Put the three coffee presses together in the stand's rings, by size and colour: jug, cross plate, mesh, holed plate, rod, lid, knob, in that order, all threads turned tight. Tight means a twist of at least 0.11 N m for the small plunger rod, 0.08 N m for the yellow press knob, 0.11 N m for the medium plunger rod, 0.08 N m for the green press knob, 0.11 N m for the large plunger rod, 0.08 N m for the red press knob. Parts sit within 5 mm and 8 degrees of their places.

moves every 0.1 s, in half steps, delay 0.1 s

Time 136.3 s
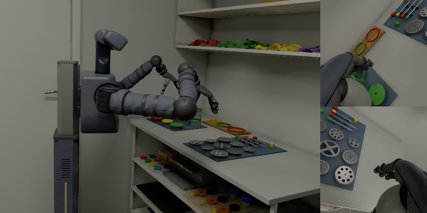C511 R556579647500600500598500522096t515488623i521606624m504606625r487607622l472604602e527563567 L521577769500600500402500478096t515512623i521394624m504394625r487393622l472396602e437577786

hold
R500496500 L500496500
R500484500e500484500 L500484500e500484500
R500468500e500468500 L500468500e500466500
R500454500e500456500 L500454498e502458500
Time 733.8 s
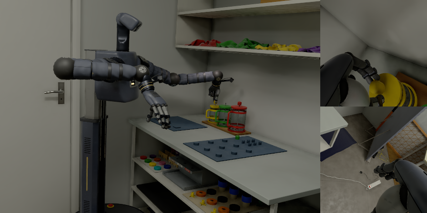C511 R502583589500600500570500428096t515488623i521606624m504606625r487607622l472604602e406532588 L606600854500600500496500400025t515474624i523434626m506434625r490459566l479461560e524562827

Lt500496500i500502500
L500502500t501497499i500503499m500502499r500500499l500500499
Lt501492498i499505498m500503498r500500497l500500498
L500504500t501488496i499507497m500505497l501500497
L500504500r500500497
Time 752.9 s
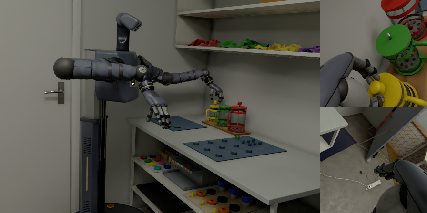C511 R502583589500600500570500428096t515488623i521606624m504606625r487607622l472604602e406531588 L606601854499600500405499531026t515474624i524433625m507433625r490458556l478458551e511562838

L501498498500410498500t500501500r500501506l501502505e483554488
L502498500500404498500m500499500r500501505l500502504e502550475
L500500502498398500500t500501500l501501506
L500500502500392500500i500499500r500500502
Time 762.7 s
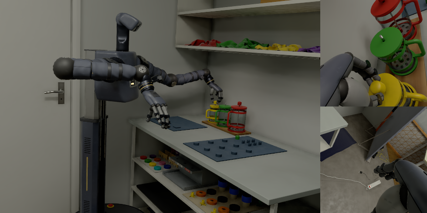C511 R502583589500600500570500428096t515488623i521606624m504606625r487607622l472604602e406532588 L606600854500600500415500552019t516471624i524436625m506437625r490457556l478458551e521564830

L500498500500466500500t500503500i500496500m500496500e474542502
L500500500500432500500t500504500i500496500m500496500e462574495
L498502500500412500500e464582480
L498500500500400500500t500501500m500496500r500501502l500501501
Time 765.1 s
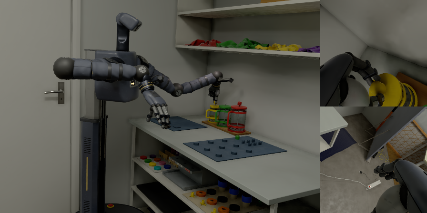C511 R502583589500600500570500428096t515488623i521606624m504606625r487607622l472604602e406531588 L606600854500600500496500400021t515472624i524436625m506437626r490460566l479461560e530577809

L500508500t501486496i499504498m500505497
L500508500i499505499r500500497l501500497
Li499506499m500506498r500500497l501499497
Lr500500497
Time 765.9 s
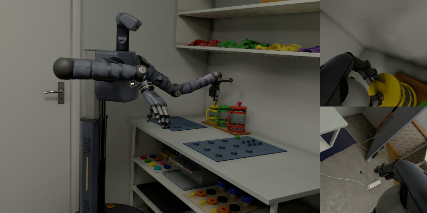C511 R502583589500600500570500428096t515488623i521606624m504606625r487607622l472604602e406531588 L606601854500600500486500401019t515470624i523436625m507437624r490460560l479461555e528579810

L500506500500594500500
L500506500500594500500
L502506500500594500500r499499499l500499498
L502506500498594500500
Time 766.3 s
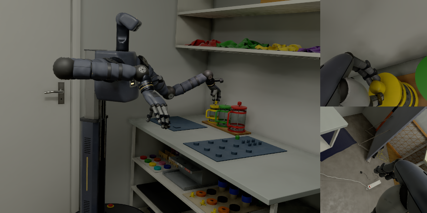C511 R502583589500600500570500428096t515488623i521606624m504606625r487607622l472604602e406531588 L606601854499600500427500432019t516470624i523436625m506437624r490459557l479460553e517584820

L500508500498594500500
L500508500498592499500r500498499
L502506500498592499500
L502506500500594500500
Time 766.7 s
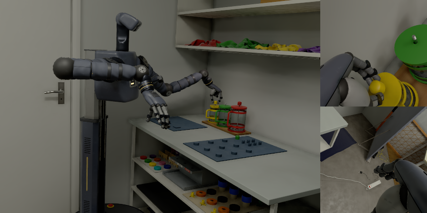C511 R502583589500600500570500428096t515488623i521606624m504606625r487607622l472604602e406531588 L606601854500600500400500494019t516470624i523436625m506437624r490458556l478459551e514579827

L502506500500590500500
L500506498500560498500
hold
hold
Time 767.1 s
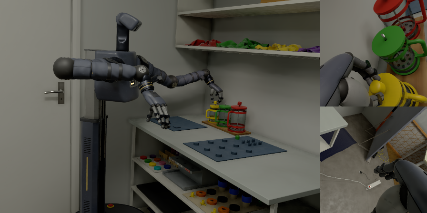C511 R502583589500600500570500428096t515488623i521606624m504606625r487607622l472604602e406531588 L606601854500600500414500551019t516470624i523436625m506437624r490457556l478459551e522566828

hold
L500504500t500490498i500505499m500504499
L502500500t500496499i500502499m500502499
Lt500501500i500499500m500499500
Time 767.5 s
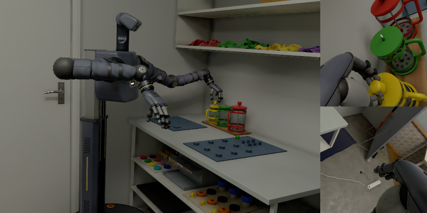C511 R502583589500600500570500428096t515488623i521606624m504606625r487607622l472604602e406531588 L606601854501600500415500552019t516470624i524436625m506437624r490457556l478459551e522565828

L500500498500496502500t500502500i499498500m500498500
L500498498500466500500t500503500i499497500m500497500
L500498500500436500500t500503500i500497500m500497500e457566502
L498496500500418500500
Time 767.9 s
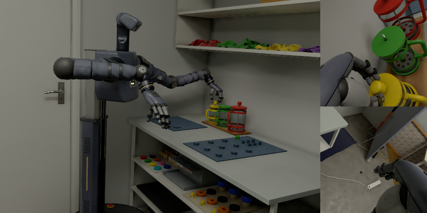C511 R502583589500600500570500428096t515488623i521606624m504606625r487607622l472604602e406531588 L606601854500600500410500543024t516473624i523434625m506435625r490457556l478459551e520568828

L500494500500402500500t500501500i500498500m500498500r500501501l500501501
L500496498500392500500m500498500r500501502l501502503
L501498498500390498500i500499500m500498500r500502506l501502505
L501500498500390500500t499501500m500498501r500501504
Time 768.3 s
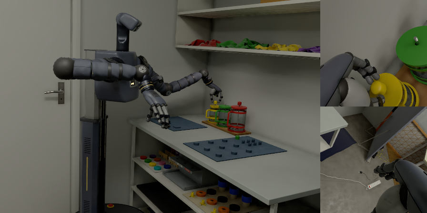C511 R502583589500600500570500428096t515488623i521606624m504606625r487607622l472604602e406532588 L606600854499600500403499474029t516475624i523431625m507432625r490458557l478460552e513581827

L502500500498388500500r500503504
L502498500500388500500r500502503l500499503
L502500500500388502500r500501503
L500498498500406502500l500500503
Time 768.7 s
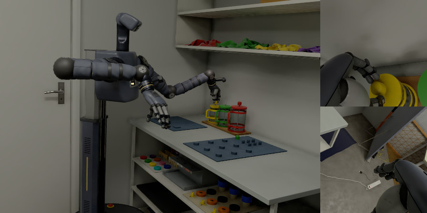C511 R502583589500600500570500428096t515488623i521606624m504606625r487607622l472604602e406532588 L606600854501600499454500411031t515476624i523431625m507430625r490461562l479461556e521582817

L500496498502450501500r500499501
L500498500500484502500r500499501
Lr500499501
Lr500499501
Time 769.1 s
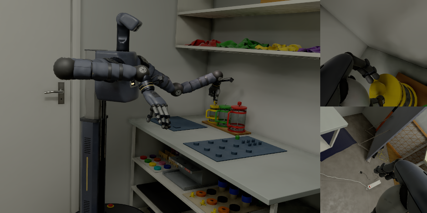C511 R502583589500600500570500428096t515488623i521606624m504606625r487607622l472604602e406532588 L606600854500600500497500400031t515476624i523431625m507430625r490460565l478461559e530576810

Lt500494500i500506500m500507500r500500501
Lt500495500i500504500m500504500
Lt501488498i500506499m500506498r500500499l500500499
Lt500497500i500504500m500505500r500500501l500500501
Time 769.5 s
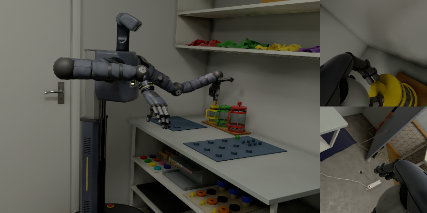C511 R502583589500600500570500428096t515488623i521606624m504606625r487607622l472604602e406532588 L606600854500600500497500400023t515472624i523435625m507435626r490460566l479461559e530576810

L498502500t500502500i500504500m500501500
L500504500t501491498i499505499m499505498r500500499l501500500
L500508500t502475491i498510496m499510495r500500497l501500497
L500508500t504464485i498514494m499515493
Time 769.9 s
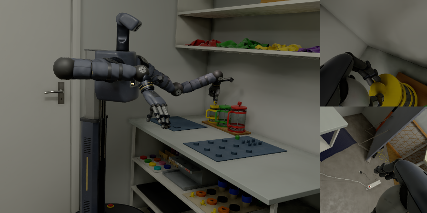C511 R502583589500600500570500428096t515488623i521606624m504606625r487607622l472604602e406532588 L606600854500600500497500400020t515472624i524438625m506437625r490460566l478461560e530576810

L500508500t504467485r500500497
L500510500t504467485i498516494m500516493r500500497l501500497
hold
L500512502r500500497
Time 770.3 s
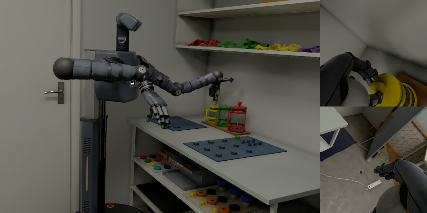C511 R502583589500600500570500428096t515488623i521606624m504606625r487607622l472604602e406532588 L606600854500600500497500400016t516468623i524438625m506437625r490460562l479461556e530576810

L500512502t503467485r500500497l500500498
hold
L500512502498516500500
L499514502498550500500m498517492r499499498l500499498
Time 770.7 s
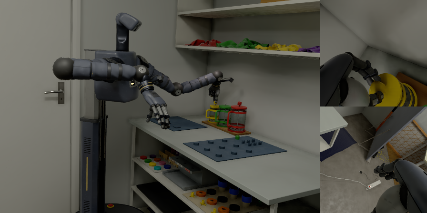C511 R502583589500600500570500428096t515488623i521606624m504606625r487607622l472604602e406532588 L606600854500600500497500400016t516468624i524438625m507437625r491460559l479461553e530576810

L499514502500580500500
L499512502500592502500
L500512502499594502500
L502512501498574500500r500498499l500499499
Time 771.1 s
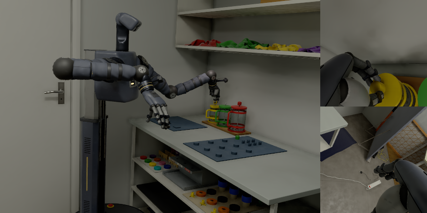C511 R502583589500600500570500428096t515488623i521606624m504606625r487607622l472604602e406532588 L606600854500600501449501414016t517468624i524438625m505437625r490460557l479460552e520583817

L502512500500536500500
Lt498468485m501514493
hold
L502512500498502500500
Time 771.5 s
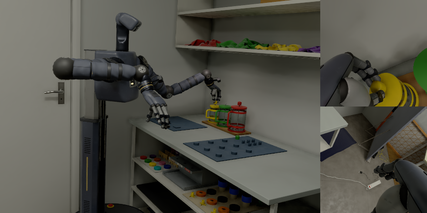C511 R502583589500600500570500428096t515488623i521606624m504606625r487607622l472604602e406532588 L606600854500600501424501435015t519468624i524437625m505438625r490458556l478459551e515584822

hold
Lt497468485r500499500
L500516500500520502500
L500520500500552502500
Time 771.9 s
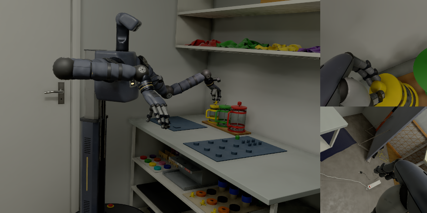C511 R502583589500600500570500428096t515488623i521606624m504606625r487607622l472604602e406532588 L606600854501600500424501435016t519468623i524437625m506438625r490458556l478459551e515584822

L500524500499576502500
L500526500499584504500
L502528500499586504500
L502530501499586502500t496468486
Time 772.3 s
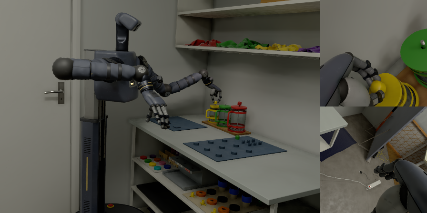C511 R501583589500600500570500428096t515488623i521606624m504606625r487607622l472604602e406531588 L606600854501600501402501478016t518468623i524437625m506437624r490457556l478459551e512581827

L502532501499584502500t501468485m499516493
L500532502499584504500
L500532500499568504500
L500532498499534502500
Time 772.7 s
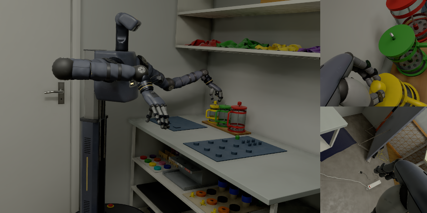C511 R501583589500600500570500428096t515488623i521606624m504606625r487607622l472604602e406531588 L606600854501600500408501539015t521467623i524437625m506438624r490457556l478459551e518569829

L500532498501498504500
L500532498501466504500
L500532498499462504500
L500532498499478504500
